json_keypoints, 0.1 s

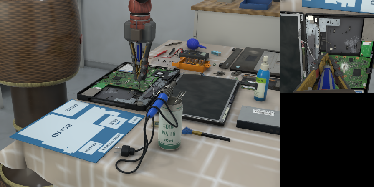R 440 -348 64, 0 1 -100, -94 33 1, 11. Base. Camera 416 -1443 457, 2 92 -39, 100 -2 1
{"arm": {"points": [440.9, -348.4, 183.8, 454.9, -352.7, 63.7, 426.1, -342.6, 63.9]}, "base": [0.0, 0.0, 0.000]}

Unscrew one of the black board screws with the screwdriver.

{"arm": {"points": [438.6, -346.5, 184.0, 445.6, -354.3, 64.0, 430.9, -338.7, 64.0]}, "base": [0.0, -0.1, 0.000]}
